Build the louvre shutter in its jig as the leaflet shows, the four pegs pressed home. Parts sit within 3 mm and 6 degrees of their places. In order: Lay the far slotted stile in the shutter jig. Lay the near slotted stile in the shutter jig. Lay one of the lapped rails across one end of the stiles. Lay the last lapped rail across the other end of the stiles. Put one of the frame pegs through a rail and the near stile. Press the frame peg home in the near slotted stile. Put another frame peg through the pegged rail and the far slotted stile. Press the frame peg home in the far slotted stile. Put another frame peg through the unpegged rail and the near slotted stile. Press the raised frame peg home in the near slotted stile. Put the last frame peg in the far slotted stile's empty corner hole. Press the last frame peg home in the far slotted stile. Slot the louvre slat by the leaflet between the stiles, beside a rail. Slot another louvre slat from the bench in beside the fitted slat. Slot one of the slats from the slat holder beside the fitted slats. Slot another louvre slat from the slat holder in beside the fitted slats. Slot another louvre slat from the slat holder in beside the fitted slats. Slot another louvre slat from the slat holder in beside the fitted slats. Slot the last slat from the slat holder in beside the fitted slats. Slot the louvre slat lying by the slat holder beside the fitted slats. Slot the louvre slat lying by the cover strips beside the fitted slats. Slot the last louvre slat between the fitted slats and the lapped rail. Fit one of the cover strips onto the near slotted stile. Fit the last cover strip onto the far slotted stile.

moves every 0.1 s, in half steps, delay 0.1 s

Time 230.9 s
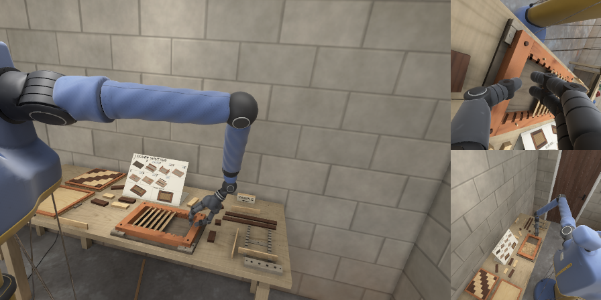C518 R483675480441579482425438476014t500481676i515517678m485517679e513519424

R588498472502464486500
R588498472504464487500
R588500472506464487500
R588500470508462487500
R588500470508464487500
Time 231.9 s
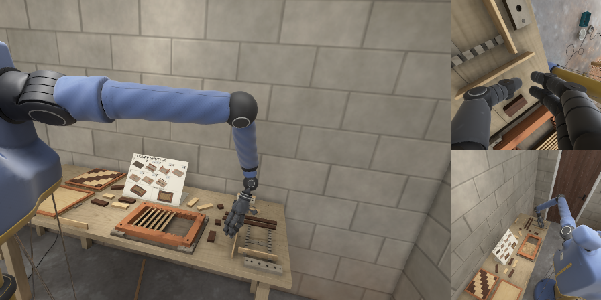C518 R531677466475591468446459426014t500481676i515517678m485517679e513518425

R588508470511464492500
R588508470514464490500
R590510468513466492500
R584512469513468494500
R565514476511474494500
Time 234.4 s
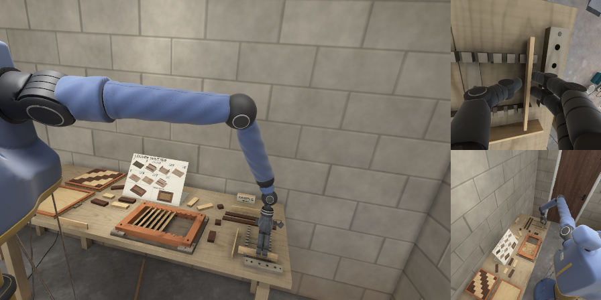C518 R563690457495597476480475405014t500481676i515518678m485518678e513521427

Rt500504500i500501500m500499500
Rm500500501
Rt500504500m500500501
Rt500504500m500499500
Rt500504500m500499499
Rt500504500
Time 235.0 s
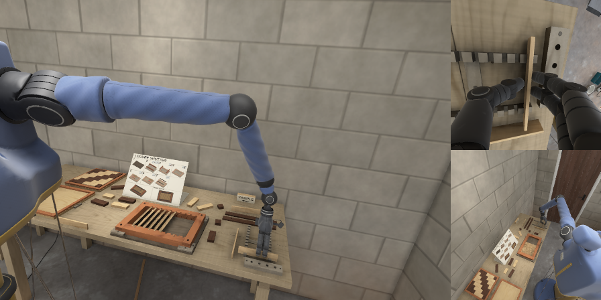C518 R563690457495597476480475405009t500487676i515519678m485518679e513521427

Rt500504500
Rt500501499i500498499m500497499
Rt500505497i500494498m500493498
Rt500511494i500489496m500488496
Rt500514493i500488496m500486495
hold
Ri500489496m500487495
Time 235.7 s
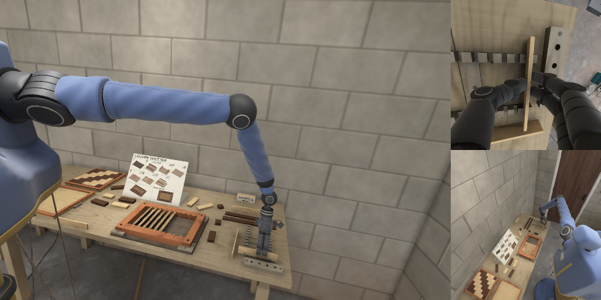C518 R563690457495597476480475405002t500492675i515516677m485516678e513521427

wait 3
R498484500
R498468502
R498448502e503490482
R490438500498502502500
R465442506493516503500
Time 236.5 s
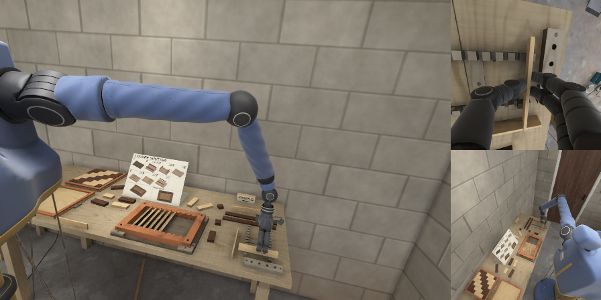C518 R563683457496597476480476405002t500492675i515516677m485515678e514516422

R437456516487528504500
R419470525485534504500
R413478526485536506500
R413482526485538508500
R411486526484538510500
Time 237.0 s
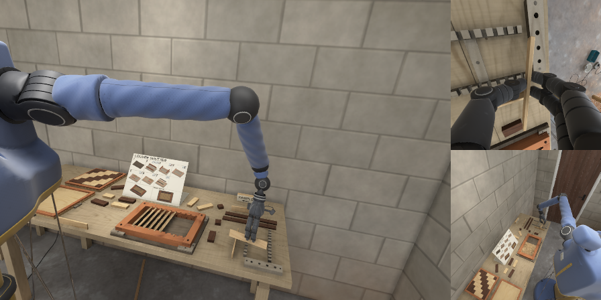C518 R545674463486594469457466417002t500492675i515516677m485515678e513516422

R409490526484538510500
R409492524486536510500
R409492526488536510500
R409494524488538512500
R409498524490538513500
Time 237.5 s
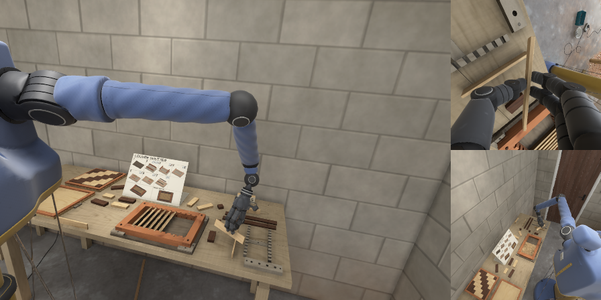C518 R522671470468588466436453439002t500492675i515516677m485515678e513519426

R409500524490538513500
R409500524491538515500
R409500522491538515500
R409500522493536515500e500514502
R411502522493536515500e502514498
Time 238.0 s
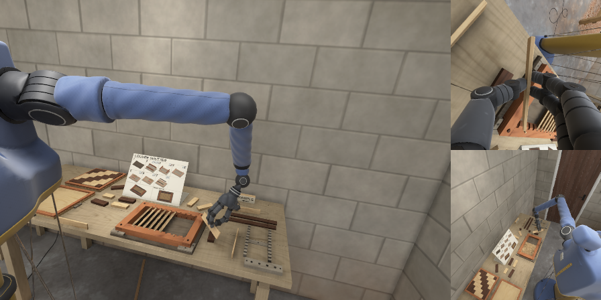C518 R498672477448581473426441468002t500492675i515516677m485515678e513520426

R409504524495538515500
R409506522495538515500
R410508520497538516500
R409510522499540516500
R412516520501540516500
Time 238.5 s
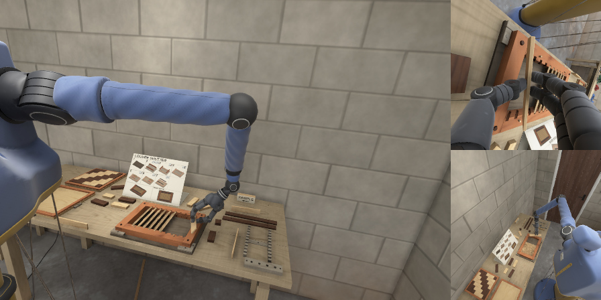C518 R475674484432572488428431495002t500492675i515516677m485515678e514520422

R416520519501538516500
R431520513502530512500
R450516510502524511500
R473510504
R488502498502506502500
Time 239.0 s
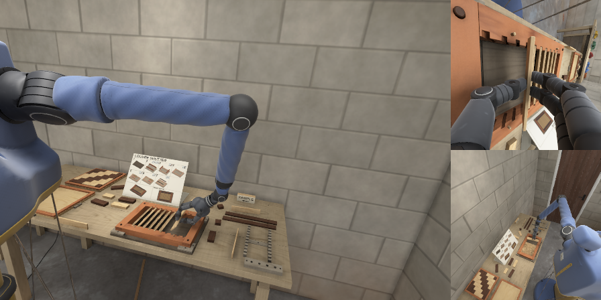C518 R457678489424564507437424513002t500492675i515516677m485515678e514521422

Rt500512495m500487495
hold
hold
R496500497502502500500
R494504499
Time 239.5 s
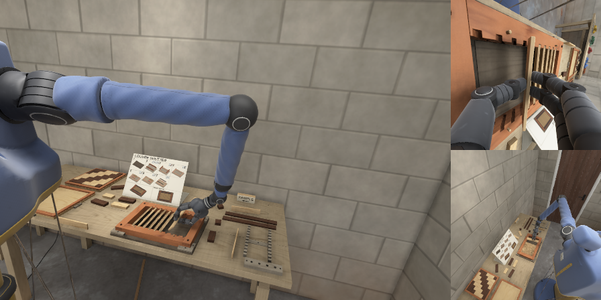C518 R457679489424564509437423514002t500491675i515516677m485515678e514521422

R490504498502500500500
R490504498
R492506497
R494506497498502502500
R496504499498504502500
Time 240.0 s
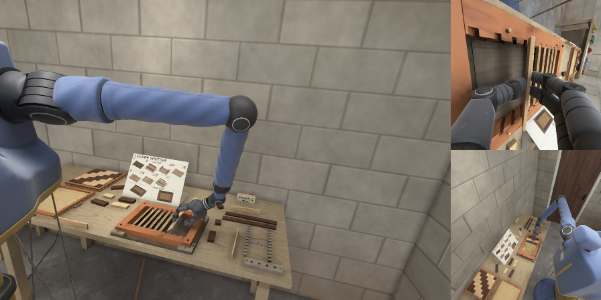C518 R455681489423564510438423513002t500491675i515516677m485515678e514523424

R496504499498504500500
R496502501498502500500
R496500501
R495500503
R496500501
